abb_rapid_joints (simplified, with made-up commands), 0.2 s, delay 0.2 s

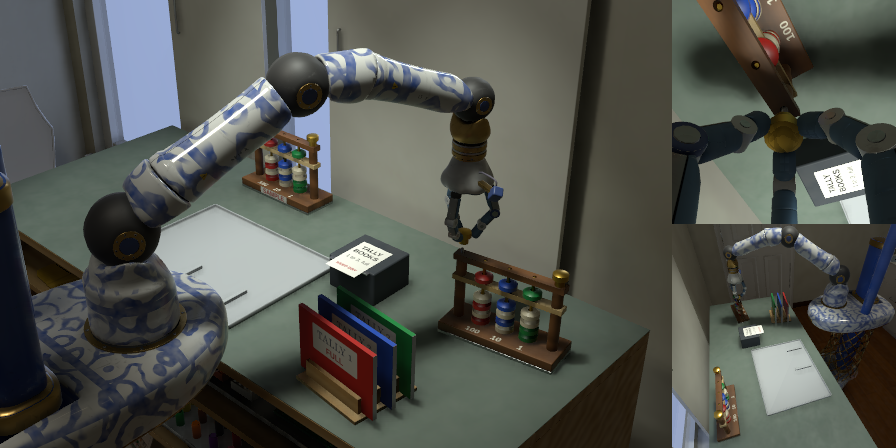R joints 24 51 5 60 -4 69 -148, 619 -215 204, 0 0 -100, -63 78 0, 21, tips 0 -19 146, 16 10 145, -15 9 145. Torso joints 573. Base. Camera -573 -1082 1029, 62 62 -49, 70 -71 -1
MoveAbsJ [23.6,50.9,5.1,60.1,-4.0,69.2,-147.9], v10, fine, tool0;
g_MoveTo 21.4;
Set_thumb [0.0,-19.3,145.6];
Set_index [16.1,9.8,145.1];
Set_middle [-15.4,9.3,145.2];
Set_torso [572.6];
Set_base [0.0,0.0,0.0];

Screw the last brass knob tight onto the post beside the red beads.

MoveAbsJ [24.2,51.0,6.4,60.9,-5.2,68.4,-153.6], v30, fine, tool0;
g_MoveTo 6.5;
Set_thumb [0.0,-1.3,136.5];
Set_index [-5.8,-3.3,131.1];
Set_middle [6.7,-4.6,130.2];
